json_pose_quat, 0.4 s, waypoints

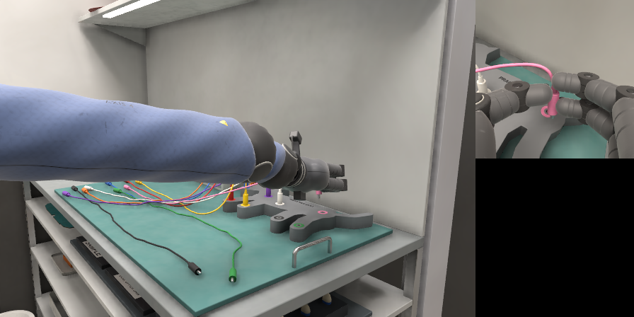R 974 227 1012, 40 86 -31, 91 -37 16, 1, tips 0 -14 159, 15 6 161, -15 12 160. Base. Camera 853 -629 1230, -7 98 -19, 100 7 0
{"arm": {"position": [0.974, 0.227, 1.012], "rotation": [0.270, -0.644, -0.492, -0.520], "gripper": 0.001, "thumb": [0.000, -0.014, 0.159], "index": [0.015, 0.006, 0.161], "middle": [-0.015, 0.012, 0.160]}, "base": [0.000, 0.000, 0.000]}

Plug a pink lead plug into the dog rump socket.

{"arm": {"position": [0.990, 0.248, 0.992], "rotation": [0.313, -0.642, -0.343, -0.610], "gripper": 0.000, "thumb": [0.000, 0.006, 0.146], "index": [0.015, -0.010, 0.150], "middle": [-0.015, -0.004, 0.151]}}
